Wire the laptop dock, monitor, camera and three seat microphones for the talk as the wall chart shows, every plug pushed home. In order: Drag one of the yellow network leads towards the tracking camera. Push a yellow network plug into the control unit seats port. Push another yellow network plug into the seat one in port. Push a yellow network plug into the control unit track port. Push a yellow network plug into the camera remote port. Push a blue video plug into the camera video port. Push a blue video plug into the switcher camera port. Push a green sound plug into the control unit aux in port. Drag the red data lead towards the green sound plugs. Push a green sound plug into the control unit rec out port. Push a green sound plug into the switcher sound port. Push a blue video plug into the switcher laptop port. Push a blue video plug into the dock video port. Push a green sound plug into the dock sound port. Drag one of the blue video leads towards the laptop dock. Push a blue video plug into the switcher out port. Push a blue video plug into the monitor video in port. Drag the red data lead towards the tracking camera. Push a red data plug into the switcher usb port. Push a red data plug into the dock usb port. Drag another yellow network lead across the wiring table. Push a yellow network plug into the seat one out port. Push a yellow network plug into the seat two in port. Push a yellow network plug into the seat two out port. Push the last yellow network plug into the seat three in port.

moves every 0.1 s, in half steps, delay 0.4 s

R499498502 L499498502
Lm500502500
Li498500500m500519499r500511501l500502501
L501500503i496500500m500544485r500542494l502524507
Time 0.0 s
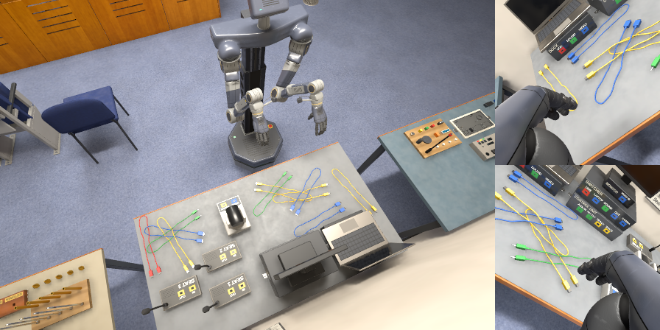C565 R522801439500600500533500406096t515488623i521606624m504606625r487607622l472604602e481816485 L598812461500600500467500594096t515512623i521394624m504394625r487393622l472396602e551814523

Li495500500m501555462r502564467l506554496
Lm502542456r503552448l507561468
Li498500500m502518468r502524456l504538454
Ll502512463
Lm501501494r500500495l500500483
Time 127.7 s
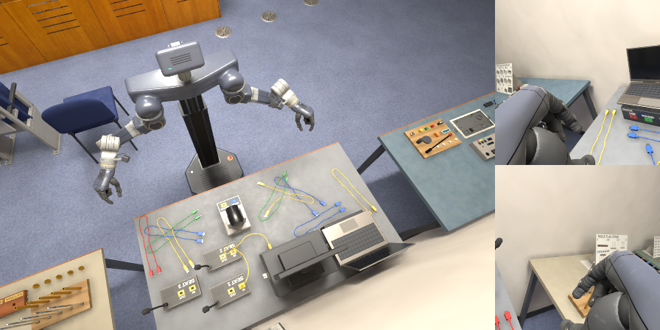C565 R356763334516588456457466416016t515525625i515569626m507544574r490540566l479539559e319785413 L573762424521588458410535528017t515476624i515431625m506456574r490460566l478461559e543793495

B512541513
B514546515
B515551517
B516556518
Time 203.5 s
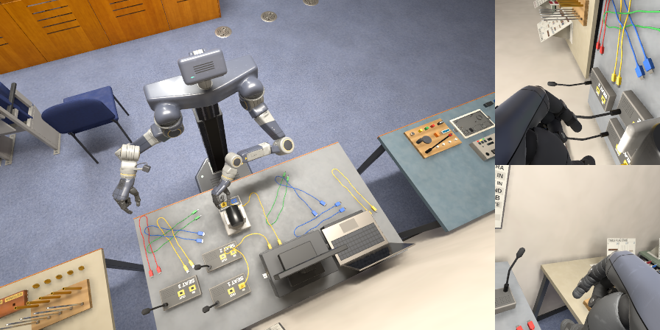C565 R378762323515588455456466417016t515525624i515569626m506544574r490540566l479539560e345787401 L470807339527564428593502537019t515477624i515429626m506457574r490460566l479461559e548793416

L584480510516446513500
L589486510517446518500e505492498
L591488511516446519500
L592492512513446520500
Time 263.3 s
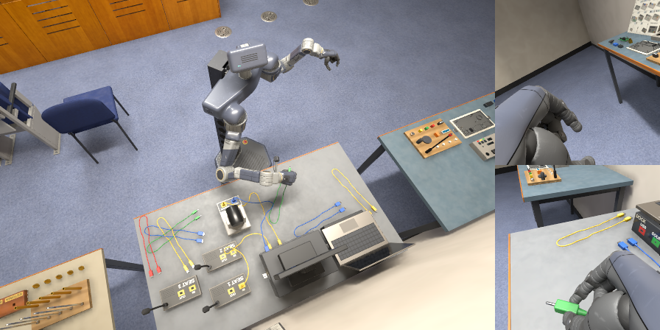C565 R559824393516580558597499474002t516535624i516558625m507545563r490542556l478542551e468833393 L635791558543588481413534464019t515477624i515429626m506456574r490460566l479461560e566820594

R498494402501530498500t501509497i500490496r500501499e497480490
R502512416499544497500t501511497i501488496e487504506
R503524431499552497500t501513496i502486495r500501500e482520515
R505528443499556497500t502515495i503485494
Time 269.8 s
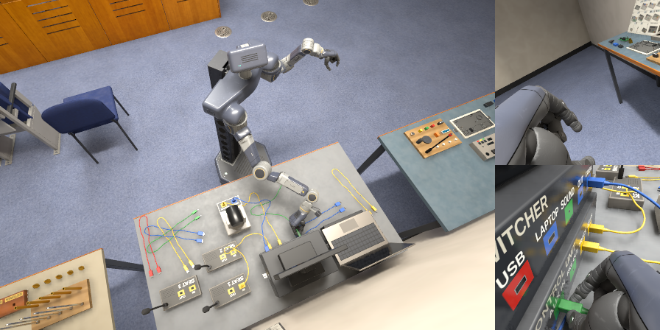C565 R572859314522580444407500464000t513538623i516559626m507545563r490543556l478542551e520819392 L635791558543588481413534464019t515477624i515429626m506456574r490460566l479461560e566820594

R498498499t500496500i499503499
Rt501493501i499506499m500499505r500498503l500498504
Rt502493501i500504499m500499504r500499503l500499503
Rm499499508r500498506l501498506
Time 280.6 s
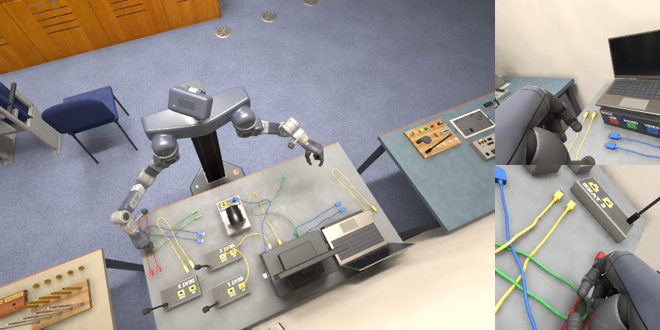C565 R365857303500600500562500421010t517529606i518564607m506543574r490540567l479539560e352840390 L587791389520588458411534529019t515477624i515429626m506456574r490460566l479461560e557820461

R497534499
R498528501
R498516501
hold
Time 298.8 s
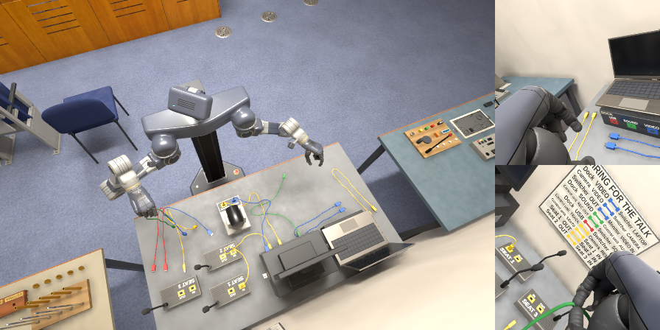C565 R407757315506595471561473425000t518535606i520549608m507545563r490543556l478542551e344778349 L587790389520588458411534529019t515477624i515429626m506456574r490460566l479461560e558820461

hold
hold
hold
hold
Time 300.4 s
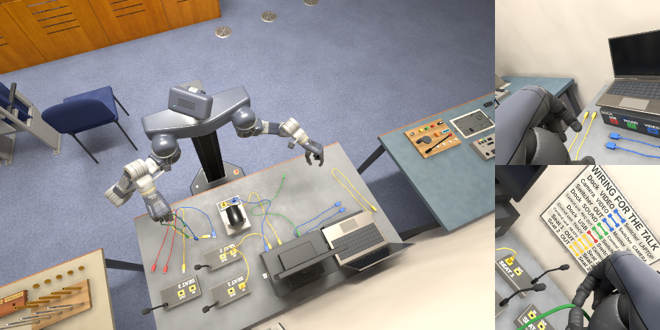C565 R420754311505595471561474425000t518535606i520549608m507545563r490543556l478542551e353773342 L587791389520588458411534529019t515477624i515429626m506456574r490460566l479461560e557820461

hold
hold
hold
hold
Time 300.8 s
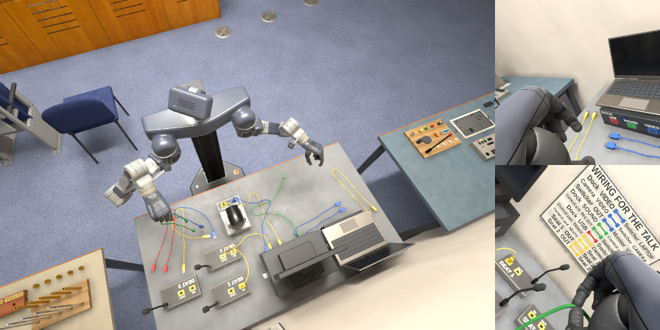C565 R420754311505595471561474425000t518535606i520549608m507545563r490543556l478542551e353773342 L587791389520588458411534529019t515477624i515429626m506456574r490460566l479461560e557820461

hold
hold
hold
hold
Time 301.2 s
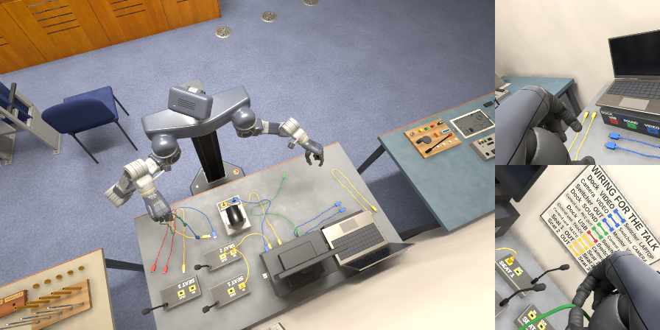C565 R420754311505595471561474425000t518535606i520549608m507545563r490543556l478542551e353773342 L587791389520588458411534529019t515477624i515429626m506456574r490460566l479461560e557820461

hold
hold
hold
hold
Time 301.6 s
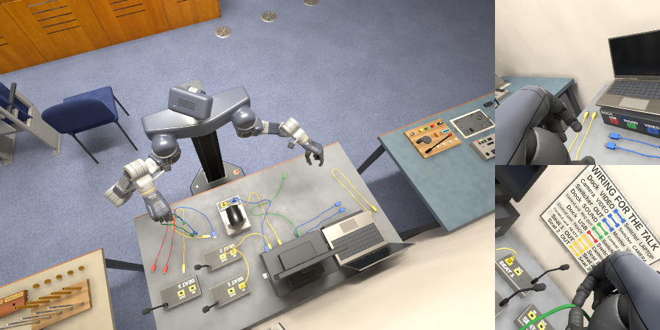C565 R420754311505595471561474425000t518535606i520549608m507545563r490543556l478542551e353773342 L587791389520588458411534529019t515477624i515429626m506456574r490460566l479461560e557820461

hold
hold
hold
hold
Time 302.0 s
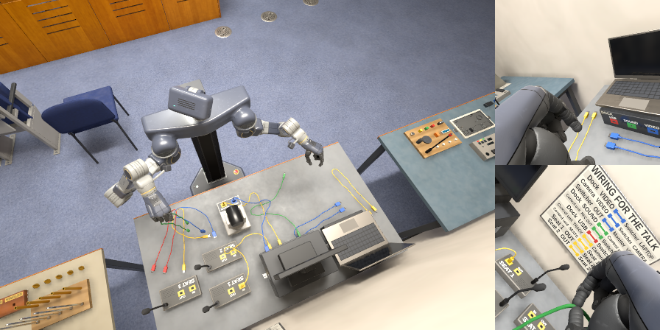C565 R420754311505595471561474425000t518535606i520549608m507545563r490543556l478542551e353773342 L587791389520588458410534529019t515477624i515429626m506456574r490460566l479461560e557820461

hold
hold
hold
hold
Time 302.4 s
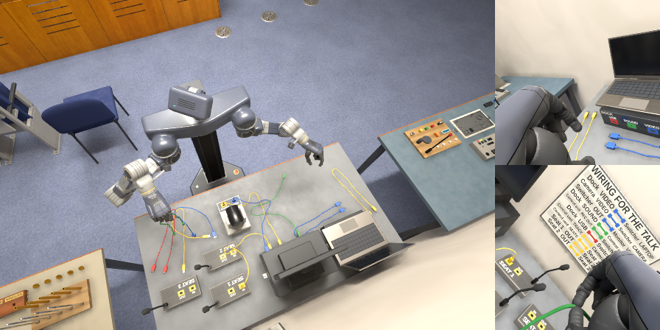C565 R420754311505595471561474425000t518535606i520549608m507545563r490543556l478542551e353773342 L587791389520588458411534529019t515477624i515429626m506456574r490460566l479461560e557820461

hold
hold
hold
hold
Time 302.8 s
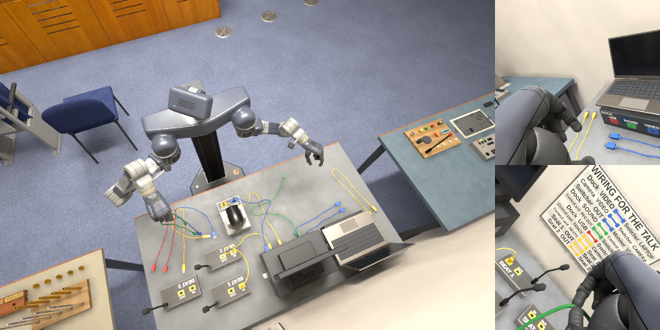C565 R420754311505595471561474425000t518535606i520549608m507545563r490543556l478542551e353773342 L587791389520588458411534529019t515477624i515429626m506456574r490460566l479461560e557820461

hold
hold
hold
hold
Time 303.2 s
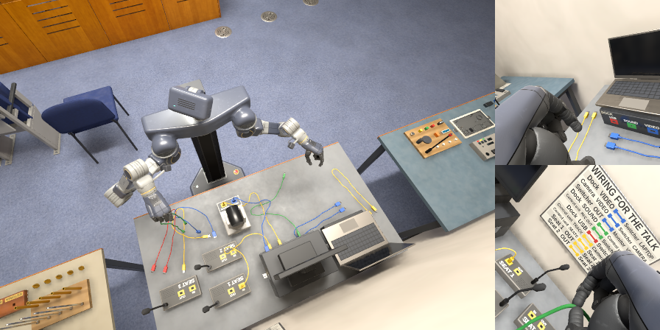C565 R420754311505595471561474425000t518535606i520549608m507545563r490543556l478542551e353773342 L587791389520588458411534529019t515477624i515429626m506456574r490460566l479461560e557820461

hold
hold
hold
hold
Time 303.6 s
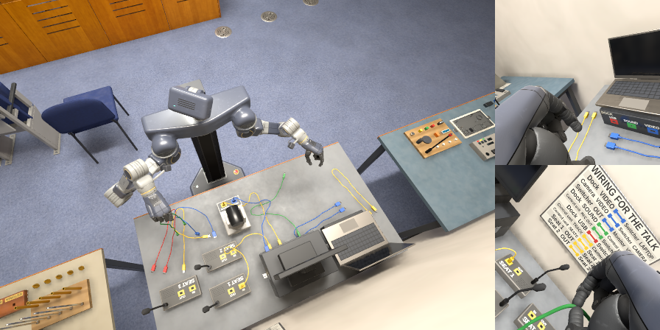C565 R420754311505595471561474425000t518535606i520549608m507545563r490543556l478542551e353773342 L587791389520588458411534529019t515477624i515429626m506456574r490460566l479461560e557820461

hold
hold
hold
hold
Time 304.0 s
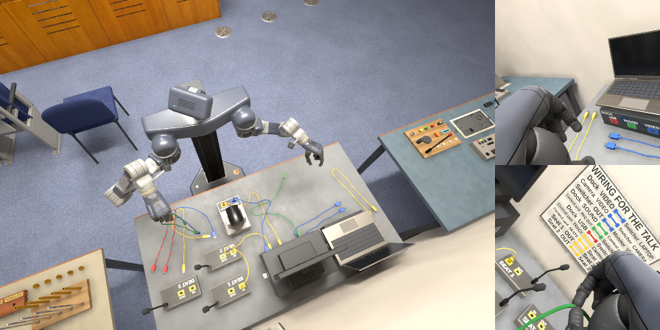C565 R420754311505595471561474425000t518535606i520549608m507545563r490543556l478542551e353773342 L587791389520588458411534529019t515477624i515429626m506456574r490460566l479461560e557820461

hold
hold
hold
hold
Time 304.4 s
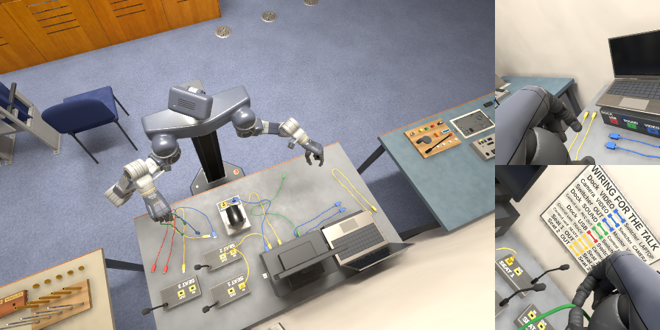C565 R420754311505595471561474425000t518535606i520549608m507545563r490543556l478542551e353773342 L587791389520588458411534529019t515477624i515429626m506456574r490460566l479461560e557820461

hold
hold
hold
hold
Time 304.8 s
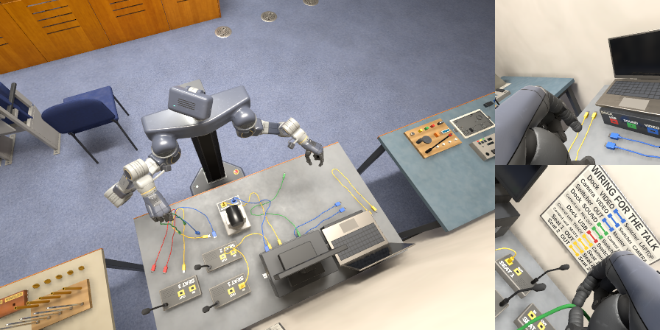C565 R420754311505595471561474425000t518535606i520549608m507545563r490543556l478542551e353773342 L587791389520588458411534529019t515477624i515429626m506456574r490460566l479461560e557820461

hold
hold
hold
hold
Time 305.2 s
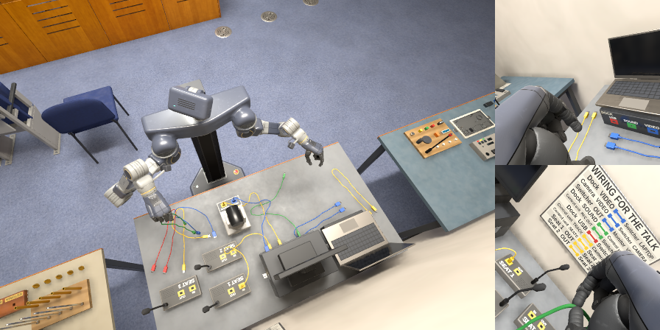C565 R420754311505595471561474425000t518535606i520549608m507545563r490543556l478542551e353773342 L587791389520588458411534529019t515477624i515429626m506456574r490460566l479461560e557820461

hold
hold
R490508495e486508509
R448556460e435544553
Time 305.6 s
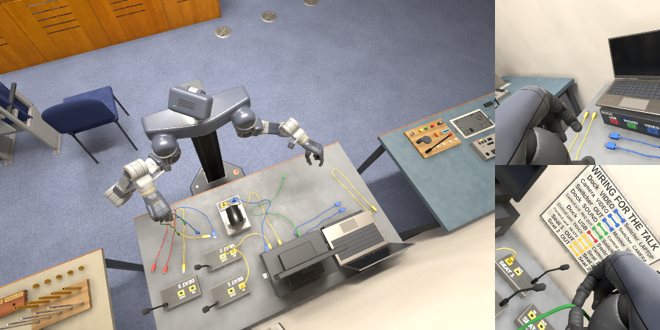C565 R420754311505595471561474425000t518535606i520549608m507545563r490543556l478542551e353773342 L587791389520588458411534529019t515477624i515429626m506456574r490460566l479461560e557820461

R410592427e421584569 Le501500497
R423538437e460546537
R467468476e499480503
R517478566e492482507
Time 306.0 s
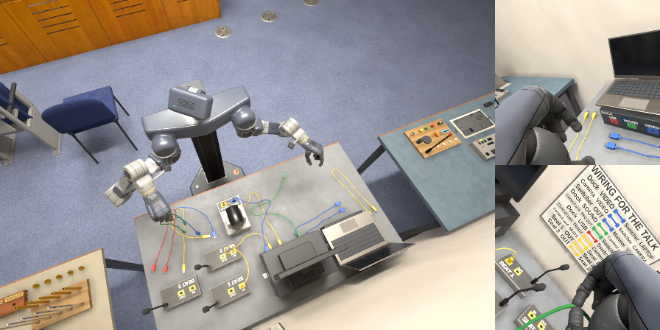C565 R419755310505595471561474425000t518535606i520549608m507545563r490543556l478542551e352774343 L587791389520588458410534529019t515477624i515429626m506456574r490460566l479461560e557820461

R545532652e465496543
R538534650e465484548
R513478572e488456519
R489462470e508472493
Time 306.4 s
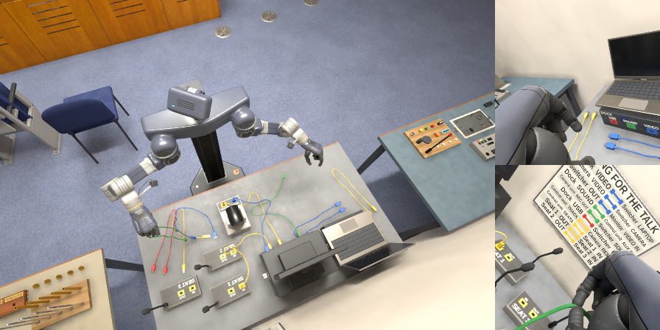C565 R406763298506596471561474425000t518535606i520549608m507545563r490543556l478542551e343781351 L586790389521588458411534529019t515477624i515429626m506456574r490460566l479461560e557821461

R468516371e512536481
R461538348e512556476
R472486404e514498482
R495462498
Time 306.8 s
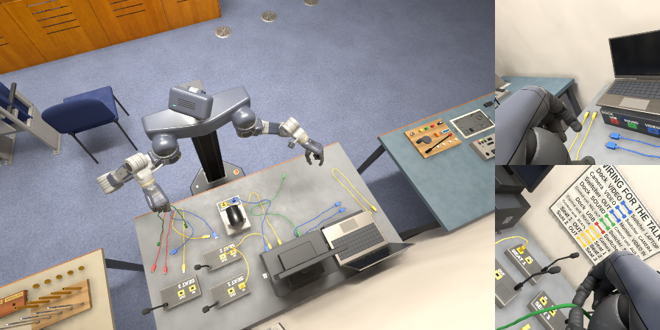C565 R413764323505595470561473425000t518535606i520549608m507545563r490543556l478542551e337776358 L587790390520588458410534529019t515477624i515429626m506456574r490460566l479461560e557820461

R523510598
R528532618
R511482551
R500446494e509456490
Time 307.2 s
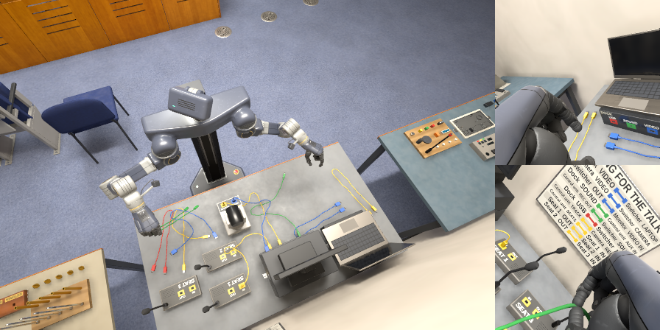C565 R406765298506596472561475425000t518535606i520549608m507545563r490543556l478542551e340780354 L587791388520589458411534529019t515477624i515429626m506456574r490460566l479461560e557821461

R498464484e507466495
R499490496
hold
hold
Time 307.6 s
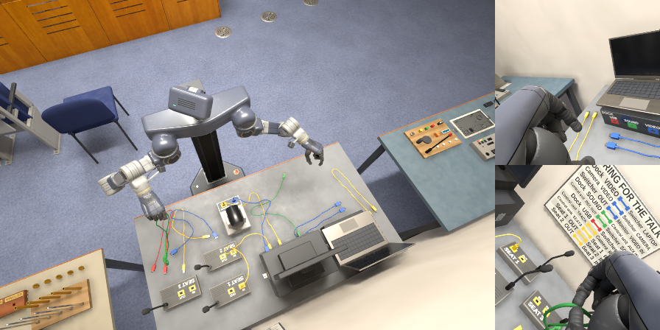C565 R410764314505595470561473425000t518535606i520549608m507545563r490543556l478542551e339779356 L587790390520588458411534529019t515477624i515429626m506456574r490460566l479461560e557820461

hold
hold
hold
hold
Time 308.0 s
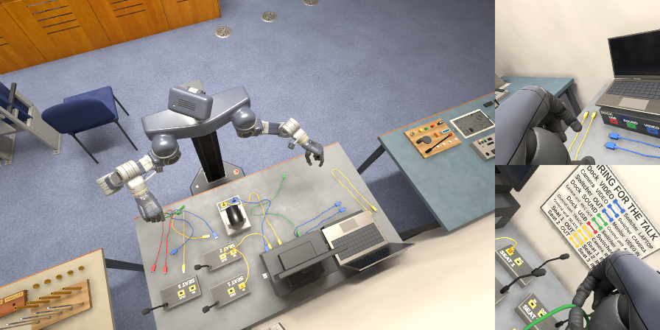C565 R410759312505596471561474425000t518535606i520549608m507545563r490543556l478542551e339774356 L587791389520588458410534529019t515477624i515429626m506456574r490460566l479461560e557821461

hold
hold
hold
hold
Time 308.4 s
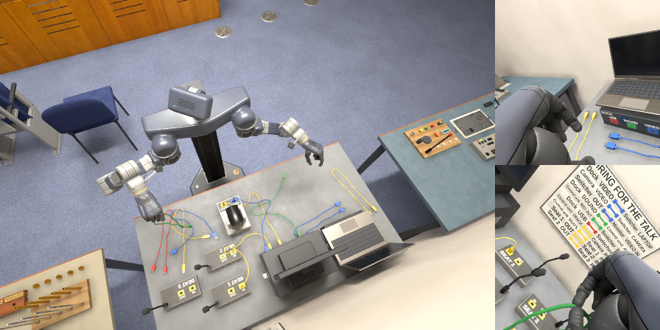C565 R410759312505595471561474425000t518535606i520549608m507545563r490543556l478542551e339774356 L587791389520588458410534529019t515477624i515429626m506456574r490460566l479461560e557821461

hold
hold
hold
hold
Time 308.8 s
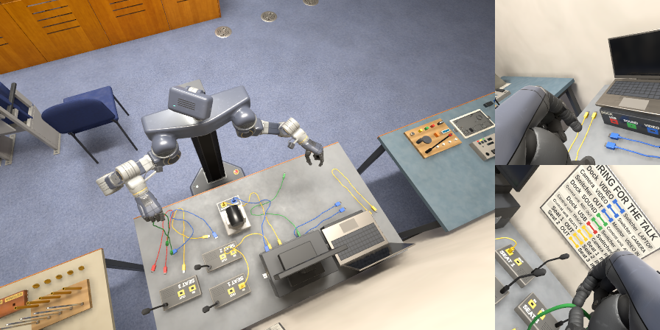C565 R410759312505595471561474425000t518535606i520549608m507545563r490543556l478542551e339774356 L587791389520588458411534529019t515477624i515429626m506456574r490460566l479461560e557821461

hold
hold
hold
hold
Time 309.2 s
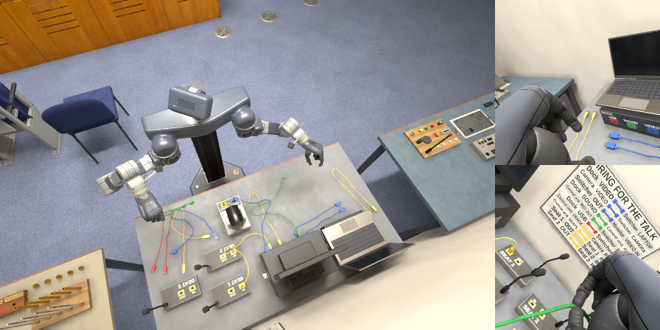C565 R410759312505595471561474425000t518535606i520549608m507545563r490543556l478542551e339774356 L587791389520588458411534529019t515477624i515429626m506456574r490460566l479461560e557821461

hold
hold
hold
hold
